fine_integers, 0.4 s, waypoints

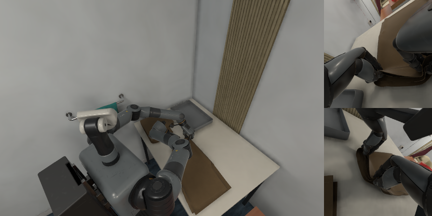R 530 83 37, 2 -6 -100, 41 -91 6, 0, tips 16 38 124, 24 53 125, 6 54 125, -13 48 121. L 637 40 36, -1 -5 -100, -10 99 -5, 0, tips 17 -36 123, 24 -51 125, 6 -50 124, -13 -48 121. Base. Camera -23 -399 1034, 52 56 -64, 69 -72 -8
53018,8306,3740,30070,6547,157,0,1592,3768,12389,2402,5334,12543,560,5365,12474,-1262,4783,12147,63707,4028,3612,1640,-31274,724,0,1676,-3596,12338,2381,-5085,12469,560,-4979,12440,-1261,-4752,12075,0,0,0

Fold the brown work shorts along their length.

52818,7306,7040,29927,6648,250,0,2238,7595,10401,2201,3015,11421,560,4167,11872,-1213,4734,12123,63391,3194,6855,1646,-31415,635,0,2176,-7301,10432,2184,-2914,11357,560,-3873,11832,-1217,-4786,12133,-3,0,5
